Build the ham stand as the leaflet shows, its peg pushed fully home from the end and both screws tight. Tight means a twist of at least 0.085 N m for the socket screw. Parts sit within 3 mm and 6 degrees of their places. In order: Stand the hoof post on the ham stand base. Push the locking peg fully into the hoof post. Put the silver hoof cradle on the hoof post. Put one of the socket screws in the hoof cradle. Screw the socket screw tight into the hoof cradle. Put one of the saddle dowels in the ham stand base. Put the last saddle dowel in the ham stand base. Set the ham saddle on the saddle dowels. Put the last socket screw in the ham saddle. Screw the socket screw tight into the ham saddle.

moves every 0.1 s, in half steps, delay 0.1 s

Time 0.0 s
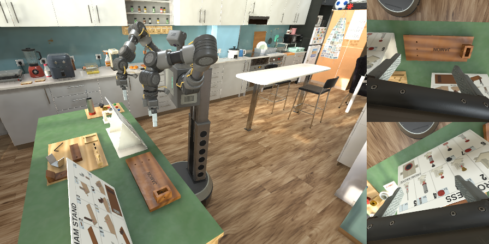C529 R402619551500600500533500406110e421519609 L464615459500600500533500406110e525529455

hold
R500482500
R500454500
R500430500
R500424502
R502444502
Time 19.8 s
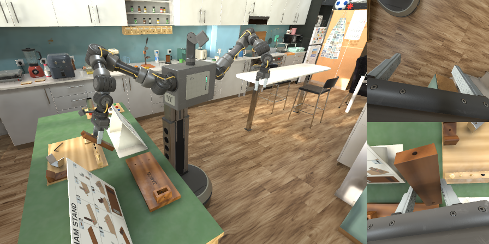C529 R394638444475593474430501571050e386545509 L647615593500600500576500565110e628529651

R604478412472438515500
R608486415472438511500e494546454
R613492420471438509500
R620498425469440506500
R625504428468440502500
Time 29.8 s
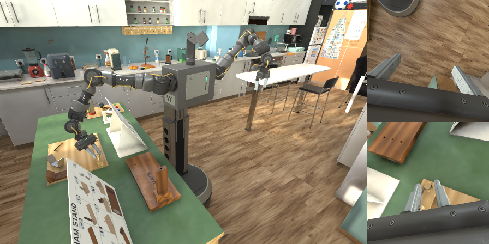C529 R380677463564571470458500409020e374576515 L647615593500600500576500565110e628529651

hold
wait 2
R500484500
R500468500
R500452500
R500446500503502504500
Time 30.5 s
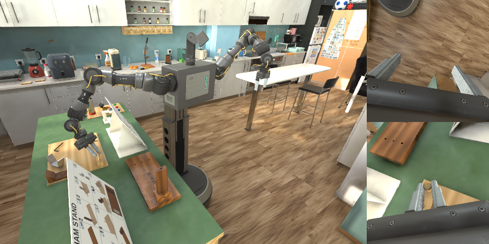C529 R380674463564571470458500409017e374574515 L647615593500600500576500565110e628529651

R501454492510508519500
R501472482519514535500
R505486475525520544500
R509492470530522549500
R513494469532522551500
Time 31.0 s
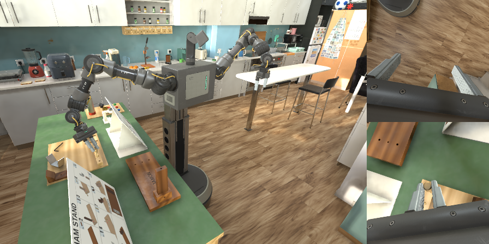C529 R380665460546585474450501413017e381554509 L647615593500600500576500565110e628529651

R517496472536522550500e567438412
R525498479537522548500
R527500483537522546500
R528502489534520542500
R528504495529516533500
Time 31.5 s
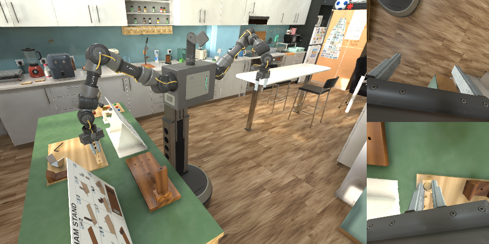C529 R385664454503600499434501425017e398540486 L647615593500600500576500565110e628529651

R518502499518508519500
R508502501507504507500
hold
hold
hold
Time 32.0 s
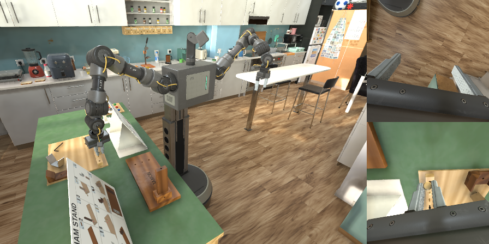C529 R388665453487598513428500431017e404541476 L647615593500600500576500565110e628529651

hold
hold
R500498498
hold
hold
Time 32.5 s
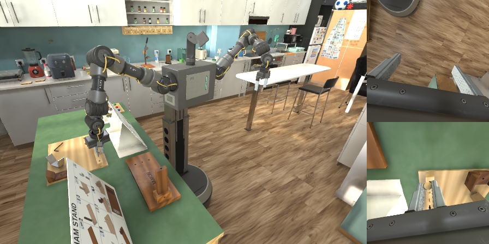C529 R388665453487598513428500430017e404541476 L647615593500600500576500565110e628529651

hold
hold
B502500500
R500500500 B508500500
B516500500
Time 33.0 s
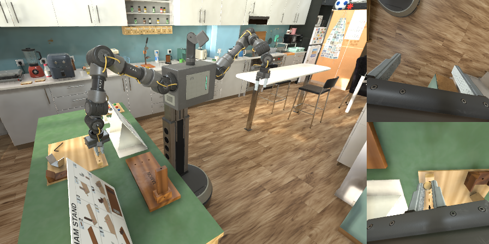C529 R389664453488598513428500430017e404541476 L647615593500600500576500565110e628529651

B525500500
B534500499
B541500499
B548500499
B554500499
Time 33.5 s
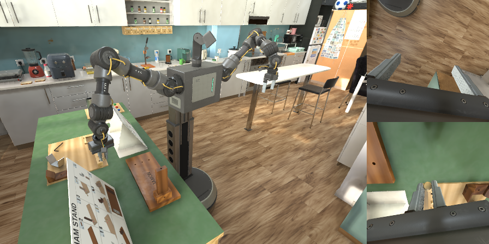C529 R400665439488598512428500431017e414541465 L658615580500600500576500565110e638529640

B559500498
B564500498
B567500498
B569500498
B571500498
